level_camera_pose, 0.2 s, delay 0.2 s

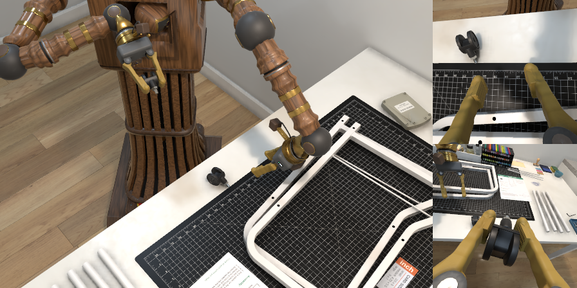R -150 845 920, 49 40 -78, -85 0 -53, 28. L 146 1044 823, -50 81 31, 55 2 83, 57. Camera 1878, 1 76 65, 100 -1 0
R463711480549540422415500447028 L536761456450581531555502583057

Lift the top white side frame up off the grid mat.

R463711480549540422415500447019 L569758461469593520560503580054
